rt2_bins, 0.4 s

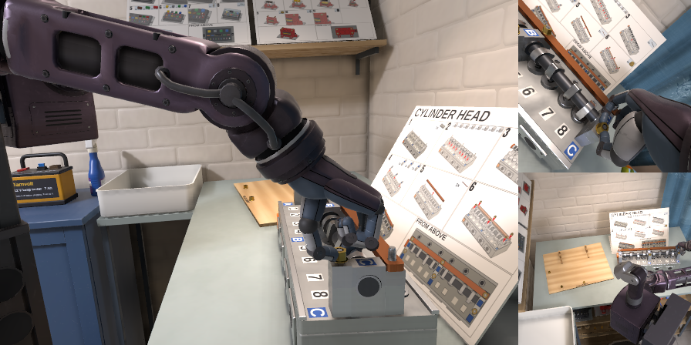R 78 -658 131, 0 1 -100, 77 -64 -1, 2, tips 10 29 91, 20 49 93, 5 38 58, -8 33 53, -18 33 48. Base. Camera -214 -808 294, 74 64 -21, 65 -76 -5

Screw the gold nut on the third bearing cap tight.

0 128 128 128 128 128 128 255 130 128 128 127 129 129 128 128 128 128 128 128 128 128 128 128 128 128
